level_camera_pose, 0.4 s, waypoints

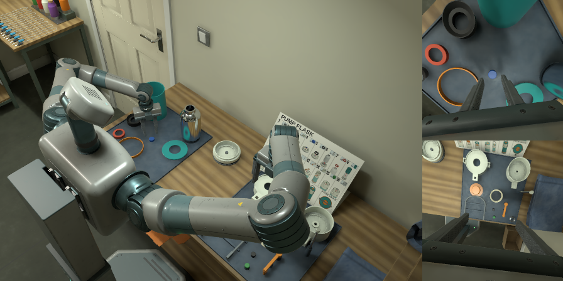R 215 1004 701, 0 100 0, 73 0 -69, 128. L -290 1325 1281, 0 100 0, 95 0 30, 46. Base. Camera 1393, 1 73 68, 100 -1 0
R554751425500600500573500431128 L428831570500600500595500530046 B500500500

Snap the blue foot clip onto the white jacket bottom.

L427843571
